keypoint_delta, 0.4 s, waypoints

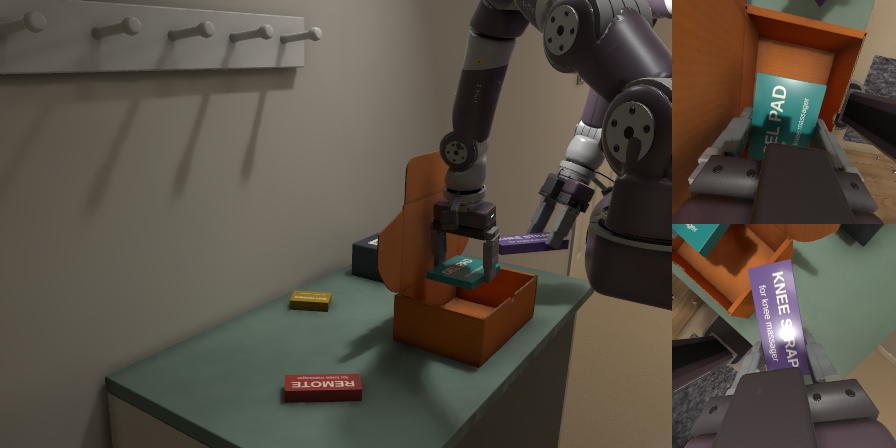R 423 357 1194, -39 91 -11, -28 0 96, 56. L 232 368 1033, 10 98 16, 81 1 -59, 84. Base. Camera 487, 0 27 96, 100 -2 0

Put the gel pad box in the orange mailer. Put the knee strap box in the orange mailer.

R500500499497499510502499491 L502499505493500507509501495 B500500500
